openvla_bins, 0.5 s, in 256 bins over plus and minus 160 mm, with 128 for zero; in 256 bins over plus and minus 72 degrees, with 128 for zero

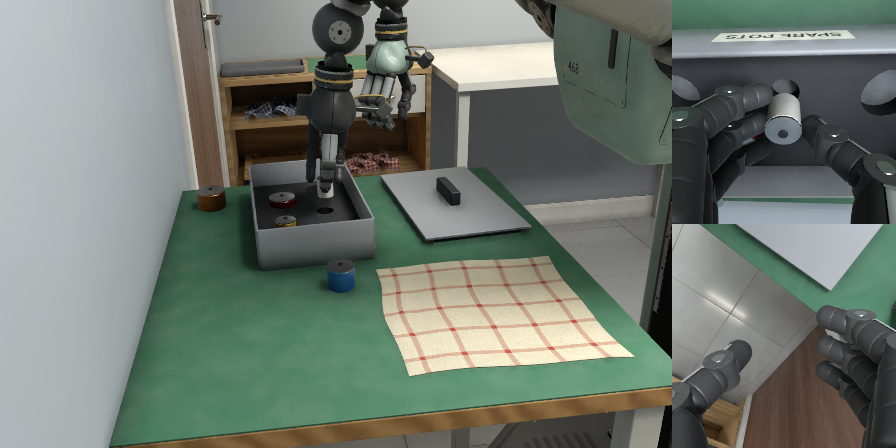R 108 -208 1280, 4 91 41, -67 33 -66, 46, tips 0 -33 145, 23 31 146, 0 31 146, -23 31 146. L -17 -76 1074, -9 91 41, 5 41 -91, 22, tips 0 20 145, 23 -17 146, 0 -19 147, -23 -17 146. Base. Camera 449, -4 -91 -41

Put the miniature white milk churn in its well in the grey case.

128 128 128 128 128 128 95 128 128 128 128 128 128 128 128 128 128 128 128 127 147 136 127 128 128 15 128 129 129 128 128 128 128 127 129 128 127 128 128 128 128
